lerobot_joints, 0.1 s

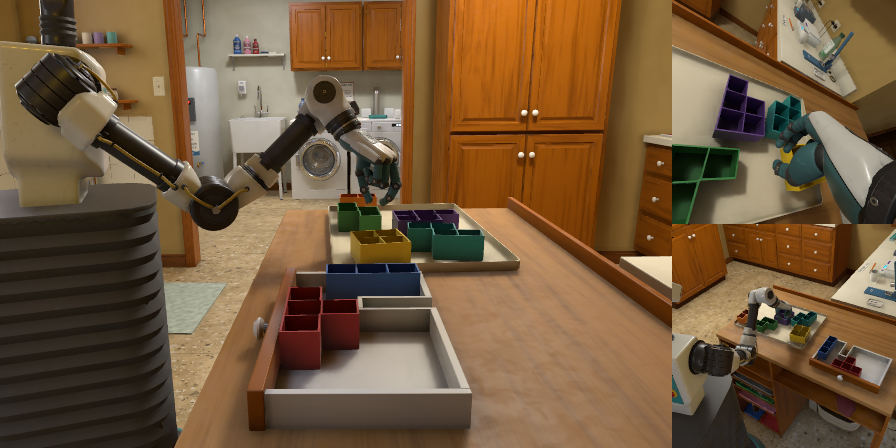R joints 47 -5 90 -30 -103 31, 592 -267 102, 0 0 -100, 74 -68 0, 17, tips 14 31 124, 24 62 125, 6 63 125, -10 40 66, -21 39 59. Torso joints 289. Base. Camera 187 -1223 314, 31 92 -25, 95 -32 -1
{"j1.pos": 47.5, "j2.pos": -5.1, "j3.pos": 90.0, "j4.pos": -29.8, "j5.pos": -102.5, "j6.pos": 30.6, "grip.pos": 18, "thumb_x.pos": 14.4, "thumb_y.pos": 30.6, "thumb_z.pos": 123.8, "index_x.pos": 23.6, "index_y.pos": 62.5, "index_z.pos": 125.2, "middle_x.pos": 5.9, "middle_y.pos": 62.6, "middle_z.pos": 124.8, "ring_x.pos": -9.6, "ring_y.pos": 40.2, "ring_z.pos": 65.7, "little_x.pos": -21.2, "little_y.pos": 39.3, "little_z.pos": 59.2, "t1.pos": 289.0, "forward.pos": 0.0, "left.pos": 0.0, "turn_left.pos": 0.0}

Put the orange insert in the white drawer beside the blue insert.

{"j1.pos": 47.5, "j2.pos": -5.2, "j3.pos": 90.1, "j4.pos": -29.8, "j5.pos": -102.5, "j6.pos": 30.6, "grip.pos": 18, "thumb_x.pos": 14.4, "thumb_y.pos": 30.7, "thumb_z.pos": 123.8, "index_x.pos": 23.6, "index_y.pos": 62.4, "index_z.pos": 125.2, "middle_x.pos": 5.9, "middle_y.pos": 62.6, "middle_z.pos": 124.8, "ring_x.pos": -9.6, "ring_y.pos": 40.2, "ring_z.pos": 65.5, "little_x.pos": -20.7, "little_y.pos": 39.2, "little_z.pos": 58.4, "t1.pos": 289.0, "forward.pos": 0.4, "left.pos": -0.2, "turn_left.pos": 6.7}
